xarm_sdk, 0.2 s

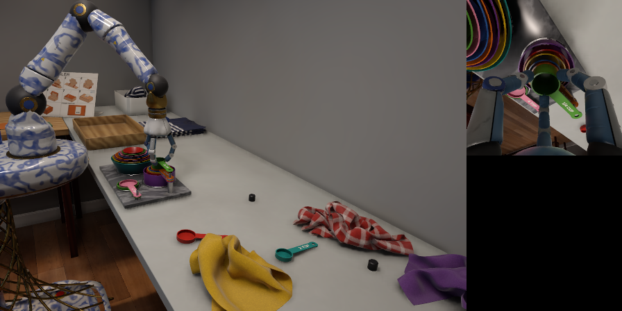R 427 -193 103, -1 0 -100, 36 -93 -1, 42, tips 0 -27 147, 26 15 146, -27 15 147. Base. Camera 65 -1258 503, 50 80 -33, 85 -52 4
arm.set_servo_cartesian([427.0, -193.0, 102.6, -179.6, 0.4, 20.9])
arm.set_gripper_position(253)
arm.move_thumb(0.0, -26.6, 146.7)
arm.move_index(25.9, 15.1, 146.4)
arm.move_middle(-26.8, 15.4, 146.7)
base.move(0.0, 0.0, 0.0)

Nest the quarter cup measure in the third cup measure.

arm.set_servo_cartesian([426.2, -193.2, 90.5, -179.6, 0.3, 20.9])
arm.set_gripper_position(166)
arm.move_thumb(0.0, -16.9, 143.6)
arm.move_index(15.2, 8.2, 142.6)
arm.move_middle(-14.6, 6.8, 141.8)
